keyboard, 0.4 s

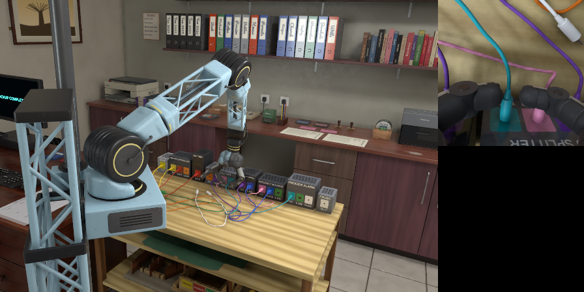R 67 719 1633, -11 99 4, -92 -11 38, 16, tips 0 -20 158, 30 123 158, 0 18 160, -30 123 158. Base. Camera 1565, 1 31 95, 100 -4 0

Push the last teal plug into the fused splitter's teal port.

> a1 f1 s1 x3 thumb 0 2 0 middle 0 -1 0
